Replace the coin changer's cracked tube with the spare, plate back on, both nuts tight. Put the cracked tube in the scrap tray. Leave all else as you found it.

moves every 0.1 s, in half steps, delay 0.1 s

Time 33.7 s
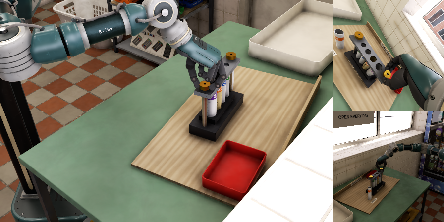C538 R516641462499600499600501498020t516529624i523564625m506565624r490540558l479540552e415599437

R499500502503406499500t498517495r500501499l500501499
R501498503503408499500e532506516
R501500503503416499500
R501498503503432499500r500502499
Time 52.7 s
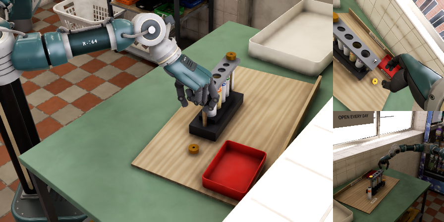C538 R511643450500600500594500465037t515521624i523573625m507574625r490540566l479540559e409599435

R519436541500540500500
R523444549499538502500
R528456556499538502500
R530468563500540500500
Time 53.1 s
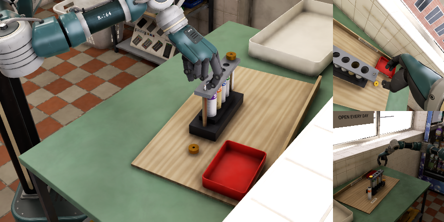C538 R514632456500600500582500443037t515521624i523573625m507574625r490540566l479540559e418597439

R534482565498540499500
R533492567498540499500
R534502568497538501500
R533508570500538500500
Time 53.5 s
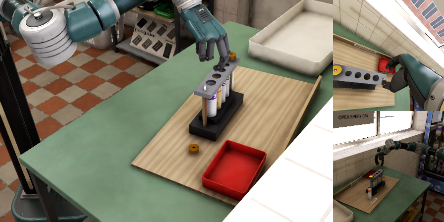C538 R522628471500600500561500421037t515521624i523573625m507574625r490540566l479540559e437596452

R533512570500540500500
R533512567498540499500e569498581
R533510567497538501500e560492583
R530508563498534499500e557496585
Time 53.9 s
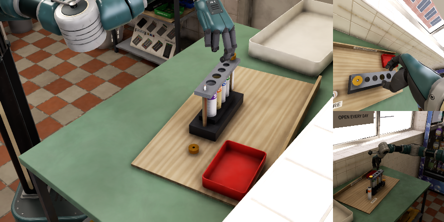C538 R530630484500600500537500407037t515521624i523573625m507574625r490540566l479540559e450596468

R528510559500530500500
R524508554500522500500
R521508545500514500500
R512504532
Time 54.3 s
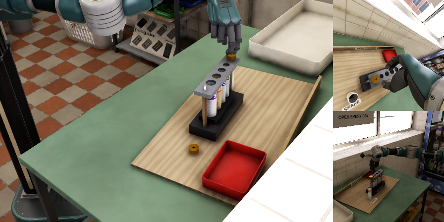C538 R535632494499600500520500402037t515521624i523573625m507574625r490540566l479540559e457596480

R507502519
hold
hold
hold
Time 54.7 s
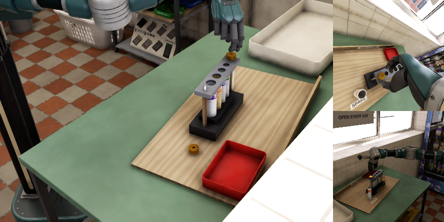C538 R537633498500600500518500402037t515521624i523573625m507574625r490540566l479540559e459596485

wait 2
R499502502500504500500
R499506502500506500500
R499512502498510499500
R497514501498514499500
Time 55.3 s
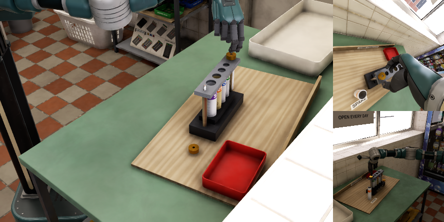C538 R537634498500600500516500401037t515521624i523573625m507574625r490540566l479540559e460597486

R497514501500514500500
R499514502500510500500
R497518501500506500500
R496522502t500502500i500497500m500497500
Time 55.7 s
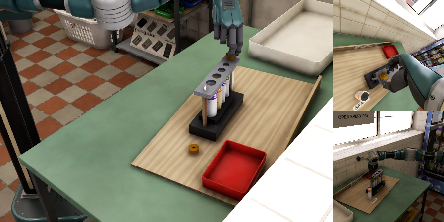C538 R538637498500600500507500400037t515521624i523573625m507574625r490540566l479540559e460598488

R496520502t500507500i500495500m500492500
R498516503t500509500i500495500m500495500
Rt500503500i500495500m500495500
R496502502t500497500i500495500m500496500
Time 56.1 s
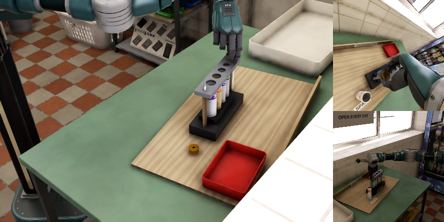C538 R538641498500600500506500400026t515527624i523569625m507568625r490540566l479540559e460600489

Rt501502499i500498499m500498499
Rt501510498i499496499m499496498r500500498l500500498
Rt502517496i499494498m499494497r500500497
Rt501515496r500500497l501500497
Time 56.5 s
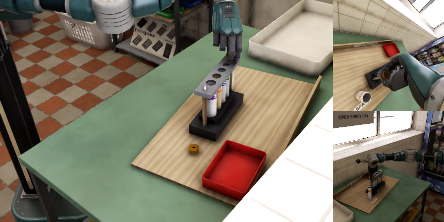C538 R538642498500600500506500400023t515527624i523565625m506565625r490540565l479540559e460601489

Rt501515496i499492498m500492498r500500497
R497498501r500500497l501500498
R497498501500496500500r500500497l500500498
R497498501500476500500r500500497l500500498
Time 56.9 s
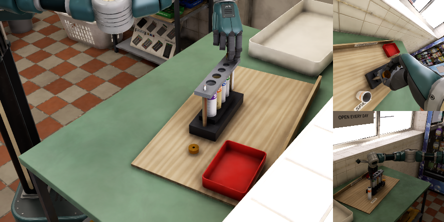C538 R538642498500600500506500400021t515529624i523565625m506564625r490540561l479540555e460601488

R497498501500448500500e480498446
R497498501501416498500r500501498l500501498
R497500501503394499500
R497500501502382501500
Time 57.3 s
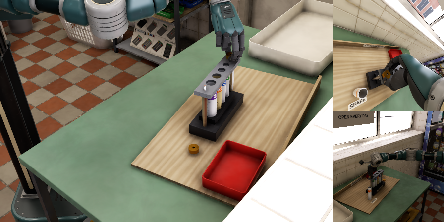C538 R537641498500600500546500411020t516529624i523564625m506564625r490540558l479540553e454601473

R497500501502380501500r499501499l500501499e442504414
R499500502503380499500
R499500502503384499500e450502441
R497500501503392499500t499515496r500501499e463498459
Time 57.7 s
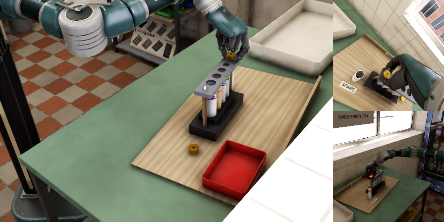C538 R537641498499600500593501464020t516529624i523564625m506563625r490541557l478541552e445601461

R497500501503400499500
R499500502503404499500
R499500502503406499500
R499500502503406499500t498513496m500494498r500501499
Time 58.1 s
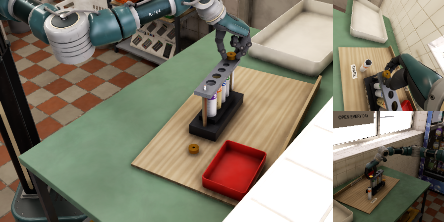C538 R537641498500600500591500541020t516529624i523565625m506564625r490542556l478542551e441602456

R499500502503414499500t499506498i500497499m500497499r500501500
R499500502500426500500t501500500i500501500m500501500r500499500
R498502503500464500500t500499500r500499500
R498502503498512499500t500499500i500502500m500502500
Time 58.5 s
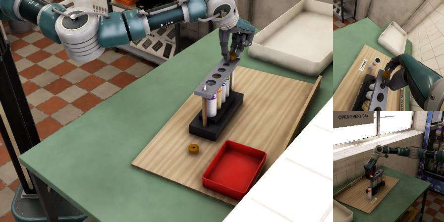C538 R538641498500600500561500580022t517528624i524566625m506564625r490542556l478542551e446604462

R496500502498554499500t499499500i500502500m500503500e469498463
R496498502498580499500t500497500i500504500m500504500
R498498503498590499500t500497500
R498498506498592499500m500503500r500499502l500499501e485500486
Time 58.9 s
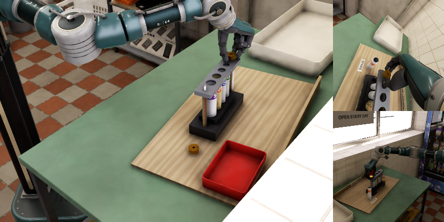C538 R537642498500600500579500561027t516525624i524568625m506567625r490541556l478542551e442603458

R499498504498594499500t499499500r500499506l501497503e499522504
R498500503500600500500l501498505
R499500502500610500500l500500504
R498498503498618499500r500500502l500499503
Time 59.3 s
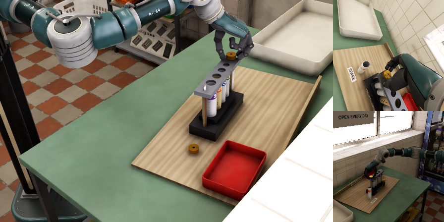C538 R537642498499600500600501492032t516523624i524570625m506570625r490540562l479539555e443605459

R498496503497622498500r500500502l500500502
R498496503496624499500t499504500i500496500m500496500r500500504l500500503
R499498502497624501500r500500503
R496498502499608502500t500504500i500495500m500496500
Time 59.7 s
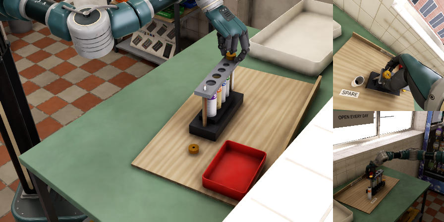C538 R538642498501600500561500421028t515525624i524568625m506568625r490540565l478539559e454605475

R493498503499584502500t500499500i500498500m500499500
Rt501505499i500498499m500498499r500500499l501500499
R496500502499494502500t501511497i499496498m500495498r500500497l501500497
R497500501500446500500t501511497
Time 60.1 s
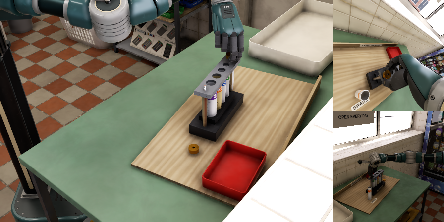C538 R538642498500600500518500402023t515528624i524565625m506566625r490540566l479539559e458605485

R497498501500408500500r500500497l501500497e457502412
R497498501502386501500t500511497i500495499m500495498r500500497
R497500501502378501500t500513497i500494499m500494498r500500497l500500498
R498500499502378501500t500515496r500500497l500500498
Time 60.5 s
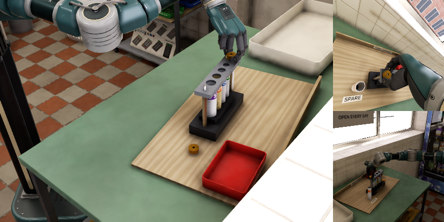C538 R538642498499600500573500432021t516529624i524564624m506565624r490540562l479539556e449606467

R499500502502378501500t499515496r500500497l500500498e447500434
R500500500503382499500l500501498
R500500500503392499500r500501498l500501498e474494471
R500500500503400499500
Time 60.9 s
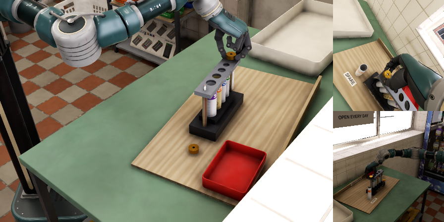C538 R537642498499600500600501506020t516529624i524564625m506565624r490540558l479540553e441605457

R500500500503402499500
R501500503503402499500r499501499l500501499
R501500503503410499500
R499500504503424499500
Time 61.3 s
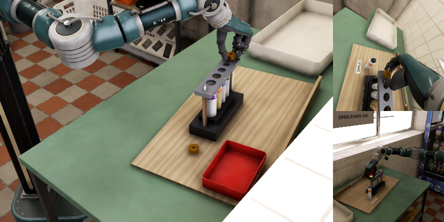C538 R537642498500600499575501566020t516529624i524564625m506564624r490541557l478541551e444606461

R499498504503448499500t498514496r500501499
hold
R499498504500492500500
hold
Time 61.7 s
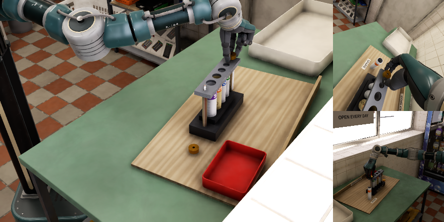C538 R537642498500600500552500585020t516529624i524564625m506564624r490542556l478541551e448606465

R499500504
R498498503
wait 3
R499500504500502500500t497512497m500496499r500501500
R499500504500508500500t499505499i500498500m500498500
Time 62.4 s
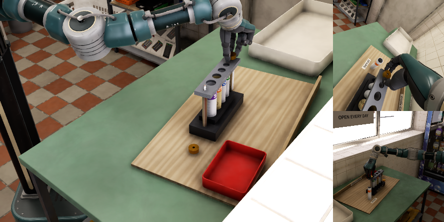C538 R537641498500600500551500586020t516529624i524564625m506564624r490542556l478541551e448606466

R498498503500524500500t501500500i500501500m500501500r500499500
R498498503500544500500t500499500r500499500
R497498501498568499500t500499500i500502500m500502500
R498498503498584499500t500499500i500503500m500502500
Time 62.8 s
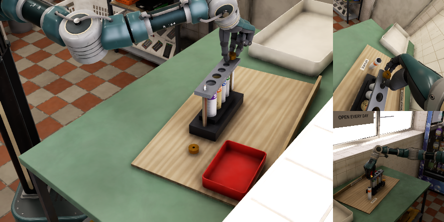C538 R538641498499600500568501573024t516526624i524565625m506566625r490542556l478541551e444606460

R496498502499594497500t500498500i500503500m500503500
R498500503501600498500
R498500503500604500500t500498500i500502500m500502500r500500503l500500503
R499498504498610499500t499498500m500502500r500499504l500499503
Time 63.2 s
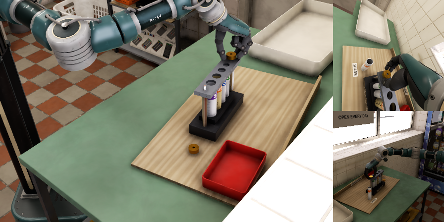C538 R537642498500600500597500525028t516525624i524568625m506568625r490542556l478541551e440606456

R499496504498618499500i500502500r500499507l501498506
R499496502498622499500
R499498502498622499500t500504500i499498500m500498500r500499505l501499505
R499498502497622501500t500505500i499496500m500496500
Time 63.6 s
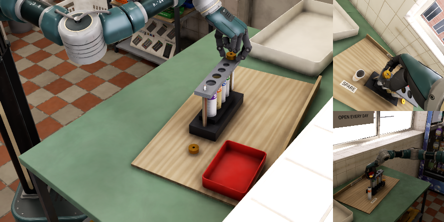C538 R537641498500600501586500450032t515523624i524571625m506570625r490541563l479539557e447606464

R498498503497616501500t500505500e560488606
R495498504499594502500t500499500i500496501m500496501
R493498503499562502500t500499500i500496501m500496501
R494498501499512502500t500505499i500500499m500499500
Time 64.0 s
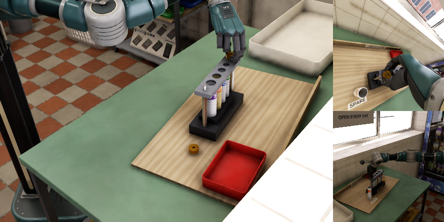C538 R538641498501600500528500404025t515527624i523566625m506567625r490540566l479539560e457604482

R496498502499464502500t501512497i500498498m500497497r500501498l500500498
R497500501502420501500t502517495i499495497m500494496r500500497l500500497
R497500501502394501500i499494498r500500497l501500497e450506405
R498498499502380501500t500515496i499494499m500493498r500500497l501500497
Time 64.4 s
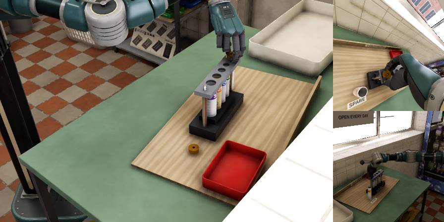C538 R538642498500600500542500409021t516529624i524565624m506566624r490540564l479539558e456605478

R498498499502378501500r500500497
R497498501503378499500m500494498r500500497l500500498
R497500501503380499500r500500497l500500498e454498443
R499500502503388499500
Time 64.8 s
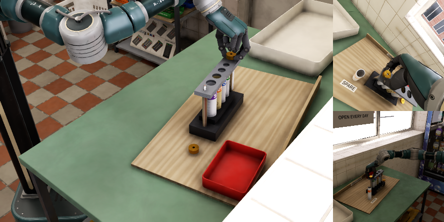C538 R537641498499600500598501479020t516530624i523565625m506565625r491540560l479539555e442606459

R500498500503396499500i499493498r500501498l500501498e485494483
R499498502503400499500
R499498502503402499500
R499498502503406499500t499510497i499496499m500496499
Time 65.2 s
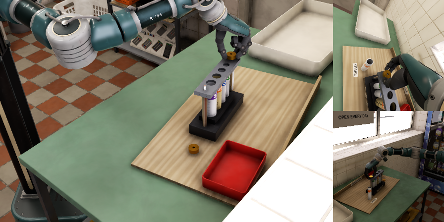C538 R537641498499600499588501548020t516530624i523565625m506565625r491541558l479540552e442606458

R498498503503420499500t500503500i500499500m500499500
R498498503501444498500t500499500i500501500m500501500
R498498503501488498500t500499500i500501500m500501500
R498500503500532500500t500499500i500502500m500502500
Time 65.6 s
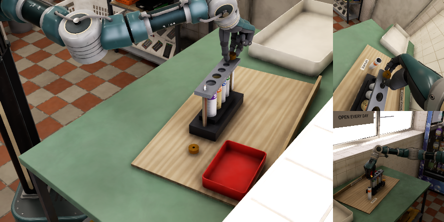C538 R537641498500600500557500582023t516528624i523566625m506566625r491541558l479540552e447606464

R497500501500570500500t499499500i500503500m500503500e469496460
R497498501498588499500t500498500
R496496502498596499500e479494474
R498498503498600499500t500498500i500501500m500501500r500500502l500500502
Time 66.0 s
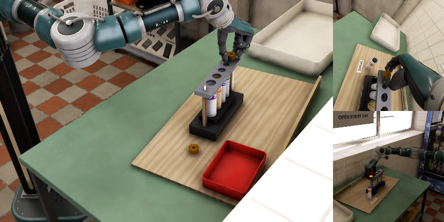C538 R537641498500600500588500548028t516525624i523569625m506569625r491541558l479540552e441605456

R499500504500604500500t499498500i500501500m500501500r500498503
R501498503498608499500i500501500r500499505l500499505
R499498504498614499500
R498498503498618499500m500501501l500500504
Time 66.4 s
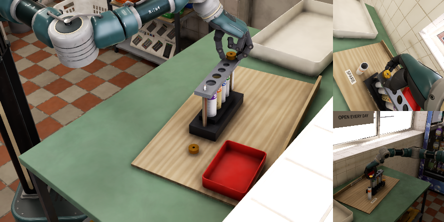C538 R537641498499600500599501488031t516523624i523570625m506570625r491539561l479540555e442605458

R498496503498622499500t500504500i500498501m500498501r499501503
R499498502497622501500t500506500i500497500m500495500l500500502e562494598
R498498503497616501500i500495500m500494500
R496498502497594501500t500501500i500499500m500499500r500500501
